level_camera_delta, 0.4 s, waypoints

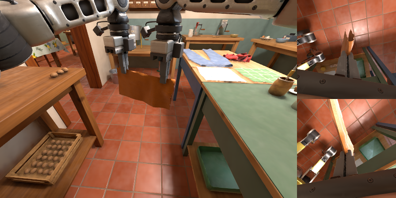R 52 161 340, 0 100 -1, 50 1 86, 2. L -95 161 425, 0 100 0, 51 0 86, 2. Base. Head 3 36. Camera 1114, 0 58 81, 100 0 0

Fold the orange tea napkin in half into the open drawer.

R500500500500499500499 L500499500500499501498 B485500500 E497500
